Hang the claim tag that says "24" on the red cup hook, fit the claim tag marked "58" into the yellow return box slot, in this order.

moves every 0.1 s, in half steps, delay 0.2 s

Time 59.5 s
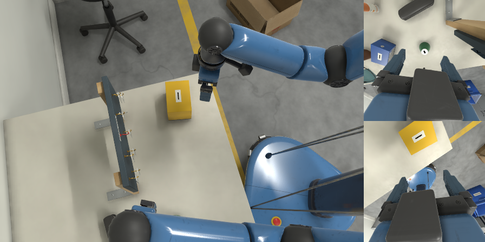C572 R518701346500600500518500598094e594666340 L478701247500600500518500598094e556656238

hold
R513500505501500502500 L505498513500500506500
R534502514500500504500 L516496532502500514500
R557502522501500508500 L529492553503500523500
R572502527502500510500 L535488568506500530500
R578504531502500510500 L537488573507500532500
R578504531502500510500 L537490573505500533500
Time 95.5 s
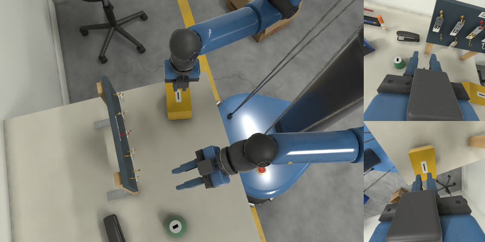C572 R498715349493600499401493492016e567671393 L496702277417550477473500596032e625669295

hold
hold
hold
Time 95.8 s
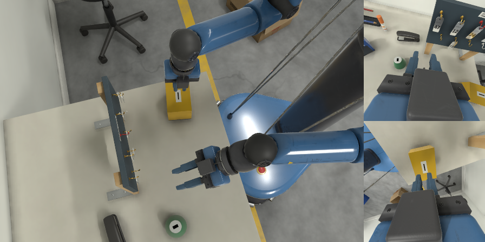C572 R498715349493600499401493492016e567671393 L496702277417550477473500596032e625669295

done
